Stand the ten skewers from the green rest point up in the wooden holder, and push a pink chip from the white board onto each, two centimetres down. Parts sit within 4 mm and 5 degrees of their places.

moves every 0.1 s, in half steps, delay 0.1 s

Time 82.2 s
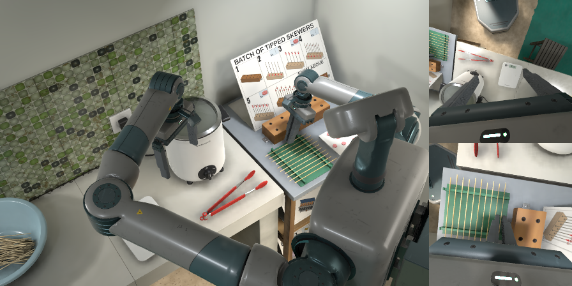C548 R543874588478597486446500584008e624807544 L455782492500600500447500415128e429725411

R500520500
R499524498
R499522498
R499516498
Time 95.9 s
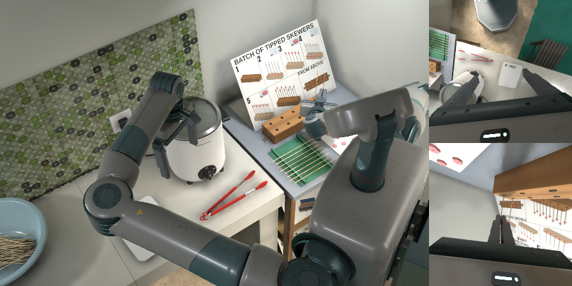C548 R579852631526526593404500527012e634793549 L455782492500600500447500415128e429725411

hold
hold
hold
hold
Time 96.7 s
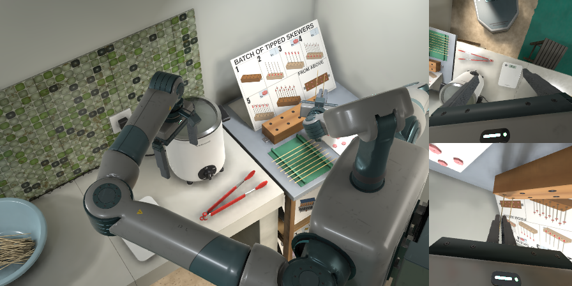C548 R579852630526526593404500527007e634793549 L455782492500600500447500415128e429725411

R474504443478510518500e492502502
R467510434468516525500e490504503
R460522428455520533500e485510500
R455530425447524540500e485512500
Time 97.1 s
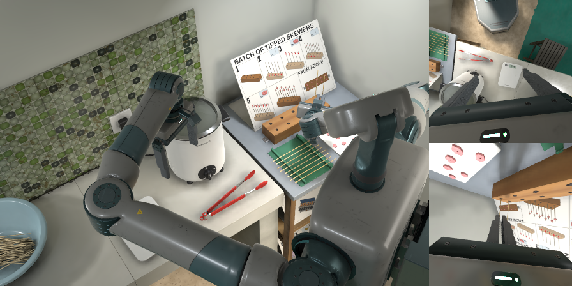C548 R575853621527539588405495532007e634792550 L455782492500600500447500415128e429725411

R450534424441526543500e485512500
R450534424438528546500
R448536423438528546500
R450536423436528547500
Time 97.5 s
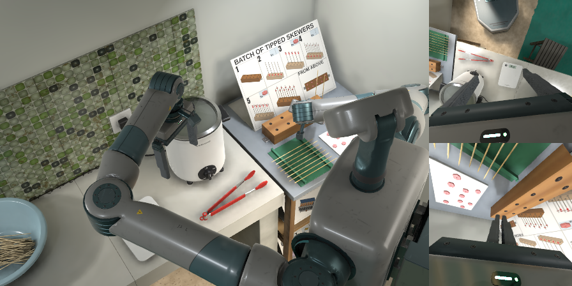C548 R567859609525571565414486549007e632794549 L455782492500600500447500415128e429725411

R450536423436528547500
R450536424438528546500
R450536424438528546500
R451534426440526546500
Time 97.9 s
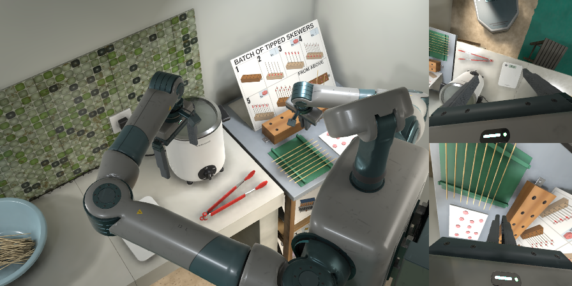C548 R558866596510595530428486568007e632799547 L455782492500600500447500415128e429725411

R455530434445524542500e496536472
R461526440452520536500
R471520454464516527500
R479512468476512519500
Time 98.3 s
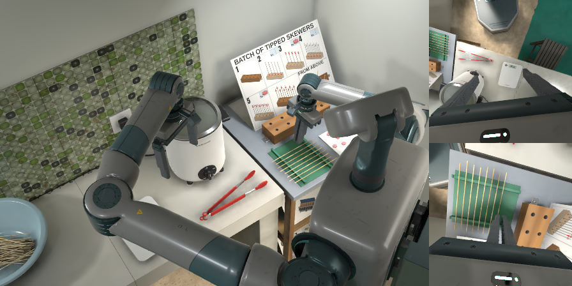C548 R550872584487599496442495581007e631805541 L455782492500600500447500415128e429725411

R489504482489506511500
R495500491495502505500
hold
R501498498
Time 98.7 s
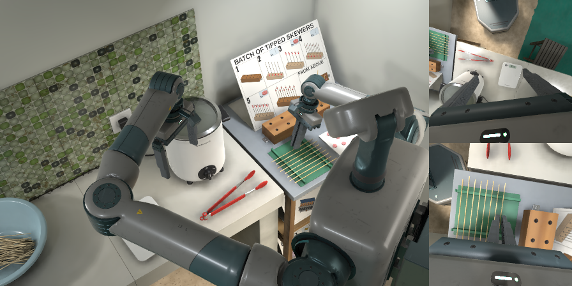C548 R547874580478597487446500584007e631808539 L455782492500600500447500415128e429725411

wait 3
R501504498
R501510498
R499520498
R500524500
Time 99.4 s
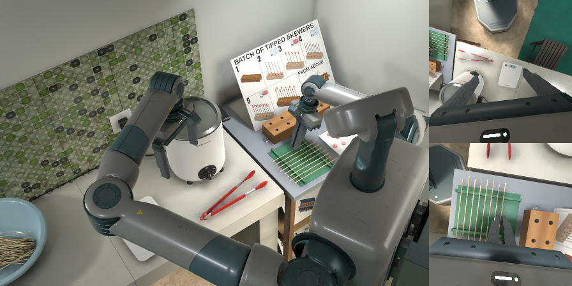C548 R547875580478597486446500584007e631808539 L455782492500600500447500415128e429725411

R500522500
R502516499
hold
R501502498
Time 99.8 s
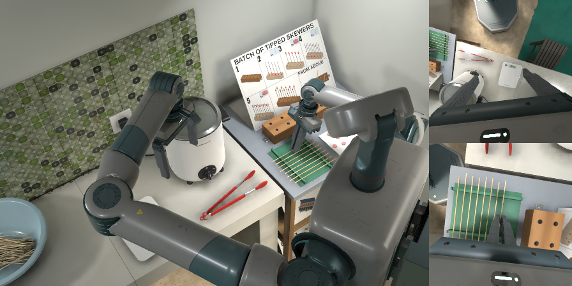C548 R547879581478597486446500584007e630810538 L455782492500600500447500415128e429725411

hold
R501498498500500500493
hold
hold
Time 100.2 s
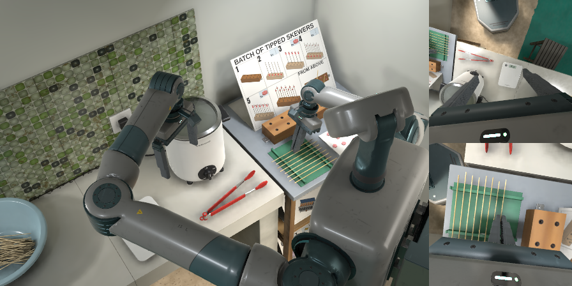C548 R547880581478597486446500584002e630810538 L455782492500600500447500415128e429725411

hold
R499490498
R500482500502498499500
R502464508509496495500
R507450519518492489500
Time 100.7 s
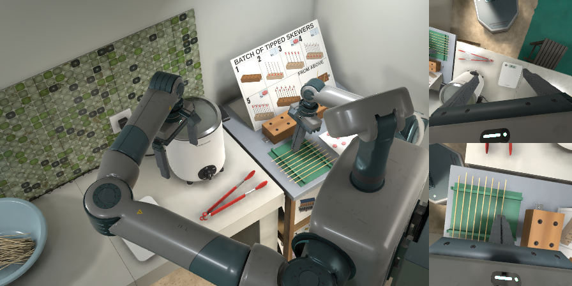C548 R547878581478597487446499584001e630810538 L455782492500600500447500415128e429725411

R514432538530486479500
R519420555542478472500
R523410575554472464500
R525406582562468460500
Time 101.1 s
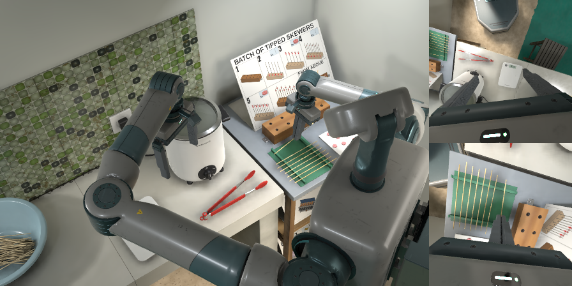C548 R550867588491600504437491577001e631803543 L455782492500600500447500415128e429725411

R528404588565466457500
R529404590567466457500
R529410590569466456500
R528418588569468456500
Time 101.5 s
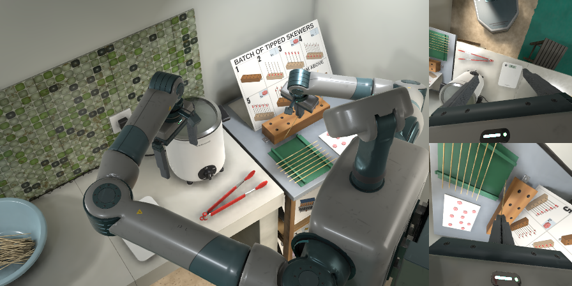C548 R554851604511590543420483557001e629792552 L455782492500600500447500415128e429725411

R526430586569468456500
R525442584569468456500
R524460580567468457500
R523476575564472460500e501504498
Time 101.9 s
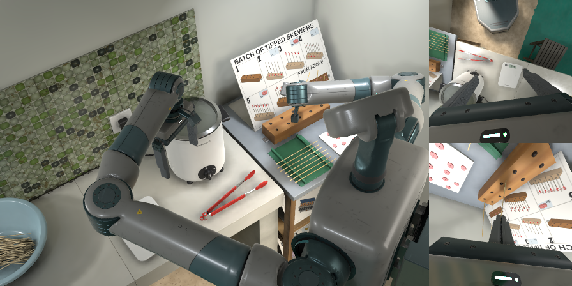C548 R559839620520560577407487534001e629787555 L455782492500600500447500415128e429725411

R517492562553476467500
R513502546543482474500
R507508527527488484500
R506510513514494492500
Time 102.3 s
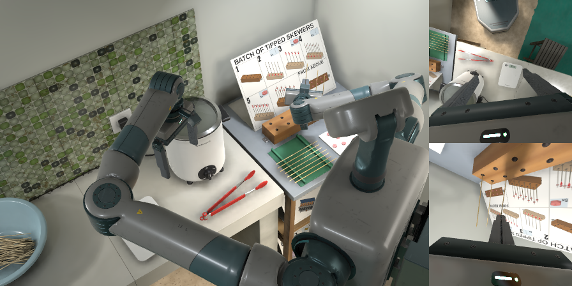C548 R562838630517530594402498518001e630788555 L455782492500600500447500415128e429725411

R503506503
R501504498502498499500
hold
hold
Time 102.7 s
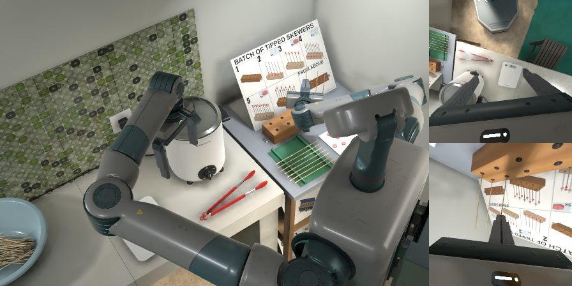C548 R562840632515526595401500516001e629790554 L455782492500600500447500415128e429725411

hold
R501502498
R502508499
R502516499
R501520498
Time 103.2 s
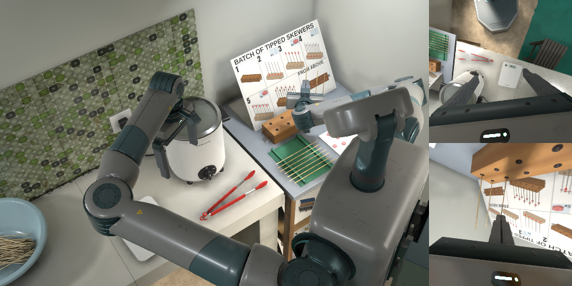C548 R562841632515526595401500516001e629790553 L455782492500600500447500415128e429725411

R501528498
R499534496
R501540498
R501538498
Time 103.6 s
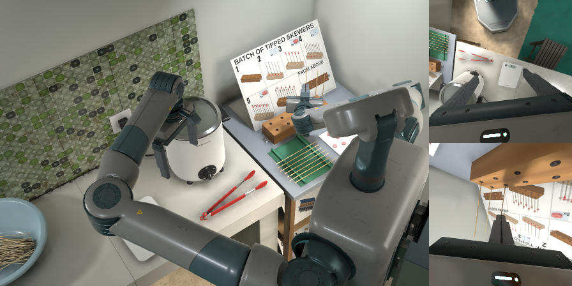C548 R562847632515526595401500516001e628793552 L455782492500600500447500415128e429725411

R501530498
R499520496
R501508498
hold
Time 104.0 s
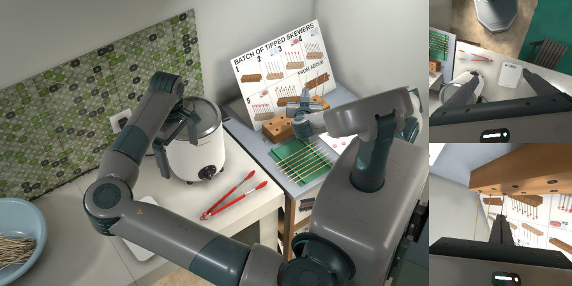C548 R562852632515526595401500516001e627797550 L455782492500600500447500415128e429725411

hold
hold
R501496498500500500510
R501496498502500499507
hold
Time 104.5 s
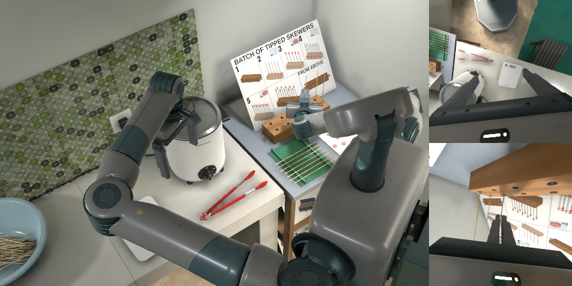C548 R562852632515526595401500516012e627797550 L455782492500600500447500415128e429725411

R499498496
hold
hold
R501496498
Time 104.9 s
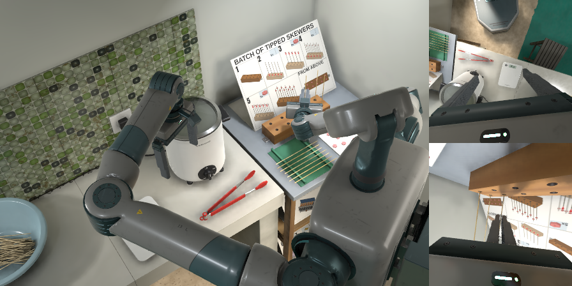C548 R562852632515525596401500516007e627798550 L455782492500600500447500415128e429725411

hold
hold
hold
R499496490
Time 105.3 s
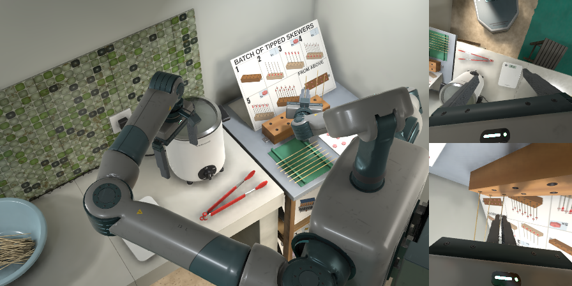C548 R562852632515525596401500516007e627798550 L455782492500600500447500415128e429725411

R497494482498502501500e495498504
R495494468493504504500
R492496457488506508500
R490504441475512515500
